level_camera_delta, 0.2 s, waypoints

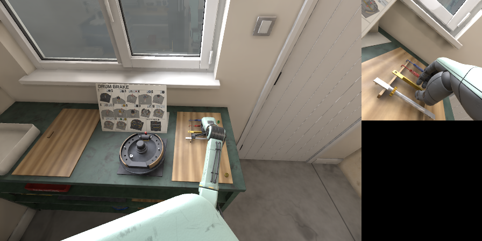R 145 760 593, 1 98 21, 4 -21 98, 16, tips 20 38 148, 30 73 150, 8 74 149, -13 48 80. Base. Head 70 48. Camera 804, 0 74 67, 100 0 0

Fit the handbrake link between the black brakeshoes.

R500502500499500500496t500503500i500495499m500497500r500500500 B500500499 E498500
